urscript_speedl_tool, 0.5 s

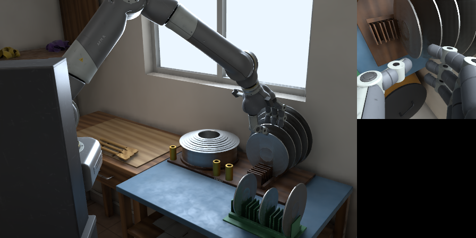R 302 468 1204, 42 86 31, 69 -52 50, 24, tips 0 -20 176, 30 27 177, 0 27 177, -30 27 177. Base. Camera 721, -1 34 94, 100 4 0

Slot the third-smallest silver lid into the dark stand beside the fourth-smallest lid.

speedl(in_tool([-0.120, -0.084, -0.022, 0.01, -0.35, 0.61]), a=5)
rq_move(214)
set_thumb([0.000, 0.000, 0.000])
set_index([0.000, 0.000, 0.000])
set_middle([0.000, 0.000, 0.000])
set_ring([0.000, 0.000, 0.000])
set_base([0.000, 0.000, 0.000])
